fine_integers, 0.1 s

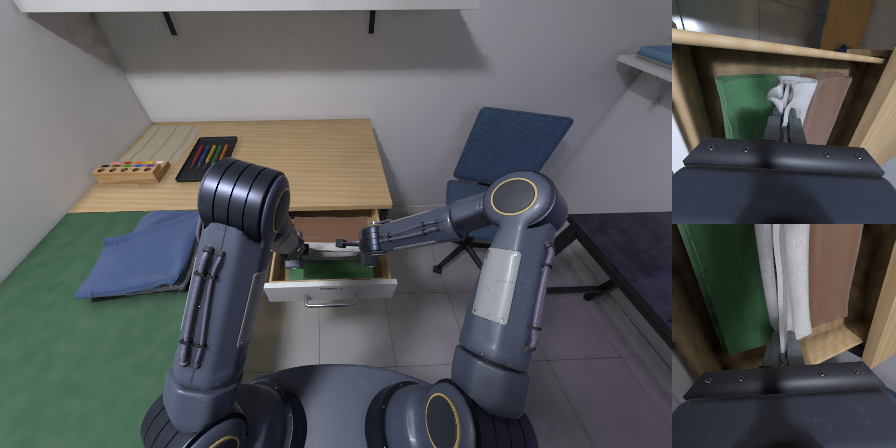R 532 -97 766, 46 2 -89, 89 3 46, 9. L 523 128 767, 46 2 -89, 89 3 46, 9. Base. Head 0 49. Camera 51 0 1461, 66 0 -75, 0 -100 0
53180,-9735,76592,19280,19894,4875,856,52349,12753,76681,19210,19935,4920,876,0,0,0,-2,8514

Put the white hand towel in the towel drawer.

52011,-9745,75344,19640,20298,4250,424,51223,12697,75396,19585,20340,4297,487,-5,-2,0,-7,8514
